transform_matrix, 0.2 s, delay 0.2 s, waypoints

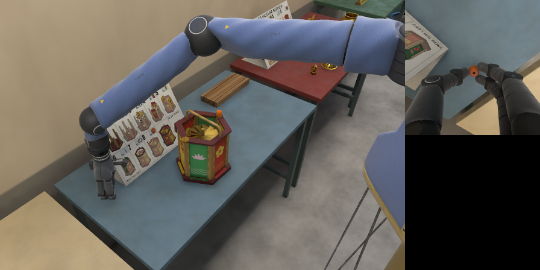R 925 -462 60, 1 -1 -100, 7 100 -1, 14, tips 0 -19 176, 15 19 178, -15 18 178. Base. Camera 665 435 1078, -8 -75 -65, -99 11 0
matrix: -0.997 0.072 0.007 0.925 0.072 0.997 -0.006 -0.462 -0.007 -0.006 -1.000 0.060; gripper: 0.014; thumb: 0.000 -0.019 0.176; index: 0.015 0.019 0.178; middle: -0.015 0.018 0.178
base: 0.000 0.000 0.000

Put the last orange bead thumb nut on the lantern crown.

matrix: -0.979 -0.204 0.001 0.904 -0.204 0.979 -0.004 -0.470 0.000 -0.004 -1.000 0.150; gripper: 0.000; thumb: 0.000 -0.014 0.174; index: 0.015 0.014 0.177; middle: -0.015 0.013 0.177
